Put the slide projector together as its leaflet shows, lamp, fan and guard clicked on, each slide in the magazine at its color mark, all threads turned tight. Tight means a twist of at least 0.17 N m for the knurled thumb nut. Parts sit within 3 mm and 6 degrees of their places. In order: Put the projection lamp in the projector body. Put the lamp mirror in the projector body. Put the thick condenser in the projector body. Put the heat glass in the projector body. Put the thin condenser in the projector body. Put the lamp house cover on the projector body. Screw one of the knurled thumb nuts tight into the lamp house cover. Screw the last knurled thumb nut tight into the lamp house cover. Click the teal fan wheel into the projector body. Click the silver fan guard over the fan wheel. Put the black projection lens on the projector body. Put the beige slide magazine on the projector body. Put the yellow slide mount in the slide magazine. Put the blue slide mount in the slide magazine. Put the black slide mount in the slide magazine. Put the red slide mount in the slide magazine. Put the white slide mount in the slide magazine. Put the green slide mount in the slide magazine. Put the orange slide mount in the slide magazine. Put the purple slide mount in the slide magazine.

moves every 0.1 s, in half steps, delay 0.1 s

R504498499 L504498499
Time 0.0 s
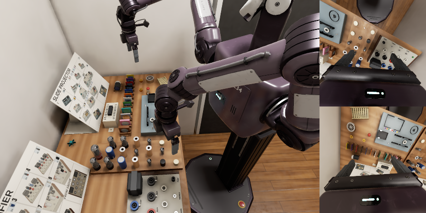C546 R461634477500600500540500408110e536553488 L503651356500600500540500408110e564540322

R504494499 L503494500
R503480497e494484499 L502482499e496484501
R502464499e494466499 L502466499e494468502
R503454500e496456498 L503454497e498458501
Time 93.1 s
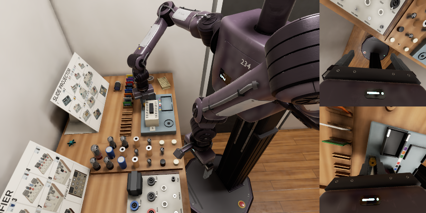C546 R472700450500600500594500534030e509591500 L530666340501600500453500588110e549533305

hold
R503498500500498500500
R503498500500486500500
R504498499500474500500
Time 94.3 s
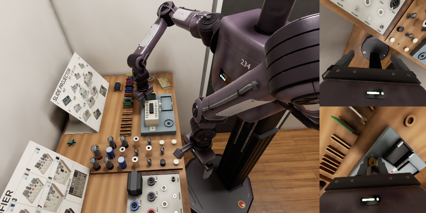C546 R472700450500600500568500574029e510591500 L530666340501600500453500588110e549533305

hold
R502498499498500501481
hold
R504498499500500500500
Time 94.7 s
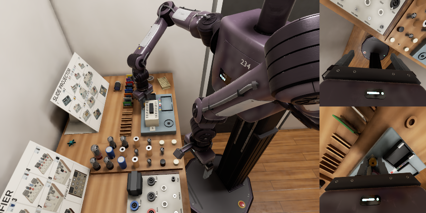C546 R471700450500600500567500574029e510591500 L530666340501600500453500588110e549533305

hold
hold
hold
R503498500500502500500
R503498500500514500500
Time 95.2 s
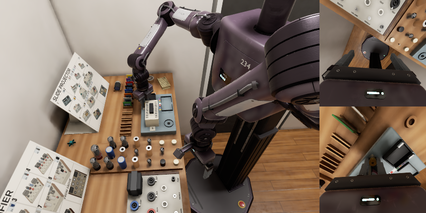C546 R472700450500600500567500574022e510591500 L530666340501600500453500588110e549533305

R503498500500526500500
R502498499500532500500
R502498499500532500500
R502498499500532500500
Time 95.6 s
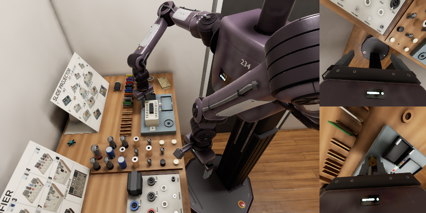C546 R472700450500600500579500561022e510591500 L530666340501600500453500588110e549533305

R502498499500534500500
R502498499500534500500
R502498499500532500500
R502498499501532502500e492496496
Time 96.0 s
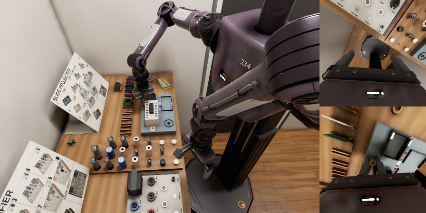C546 R472700450500600500592500540022e510591500 L530666340501600500453500588110e549533305

R503498497501528502500
R502498499500518500500
R502498499
hold
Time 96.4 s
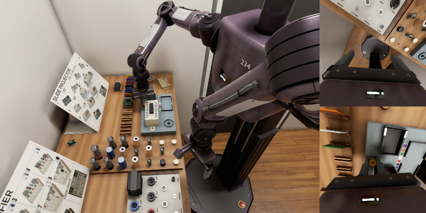C546 R472700450500600500597500523021e509590500 L530666340501600500453500588110e549533305

hold
R502498499500498500510
R502498499500498500508
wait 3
R504498499500500500500
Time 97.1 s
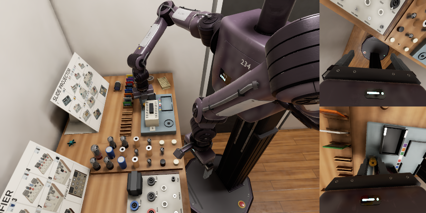C546 R471700450500600500597500524029e509590500 L529666340501600500453500588110e549533305

R504498499500492500500
R503498500500476500500
R503498500500464500500
R503498500500462500500
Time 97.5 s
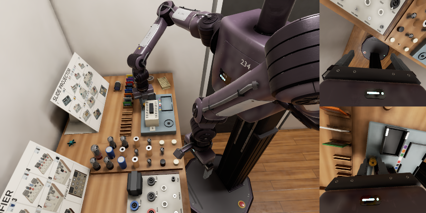C546 R472700450500600500592500539029e509590500 L530666340501600500453500588110e549533305

R502498499501462502500
R502498499501462502500
R503498497500462500500
R504498499500462500500
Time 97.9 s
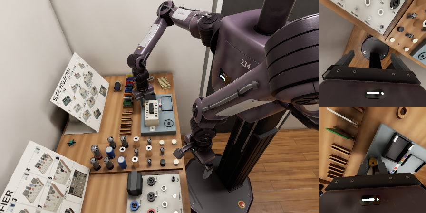C546 R472700450500600500579500561029e509590500 L530666340501600500453500588110e549533305

R503498500500470500500
hold
hold
hold
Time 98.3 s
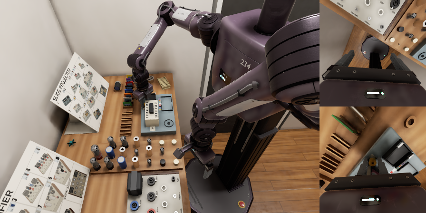C546 R472700450500600500567500574029e509590500 L530666340501600500453500588110e549533305

R502498499500500500481
hold
hold
hold
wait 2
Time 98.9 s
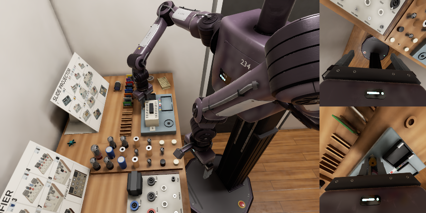C546 R471700450500600500567500574021e509590500 L530666340501600500453500588110e549533305

R503498497500508500500
R503498497500520500500
R503498497500528500500
R503498497500532500500
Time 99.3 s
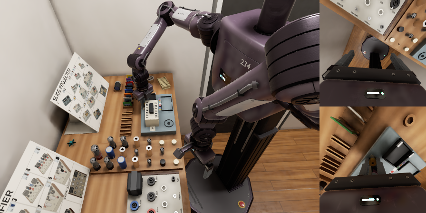C546 R472700450500600500575500566020e509590500 L530666340501600500453500588110e549533305

R503498497500534500500
R503498497500536500500
R503498497500536500500
R502498499500534500500
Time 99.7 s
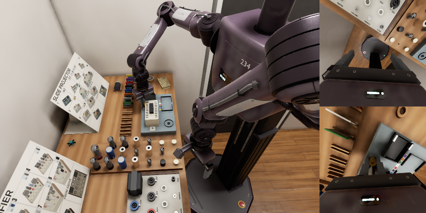C546 R472700450500600500587500549021e509590500 L530666340501600500453500588110e549533305

R501498502501534502500
R501498502501534502500
R502498499500526500500
hold
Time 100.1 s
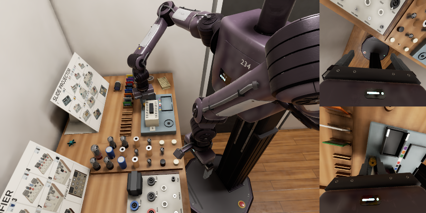C546 R472700450500600500597500525022e509591500 L530666340501600500453500588110e549533305

hold
R502498499500502500510
R502498499500502500507
hold
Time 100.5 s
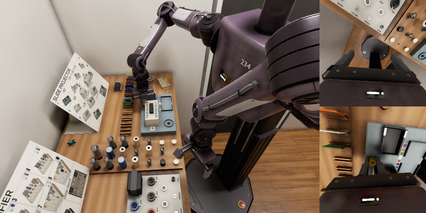C546 R471700450500600500597500524029e509591500 L530666340501600500453500588110e549533305

hold
hold
hold
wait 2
R504486499
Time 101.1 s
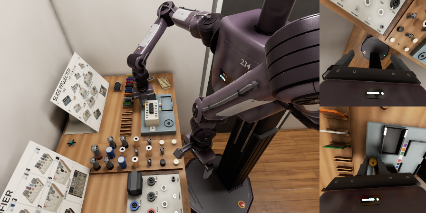C546 R472700450500600500597500524029e509591500 L530666340501600500453500588110e549533305

R503468500
R502444499
R502426499
R502428506500496500500
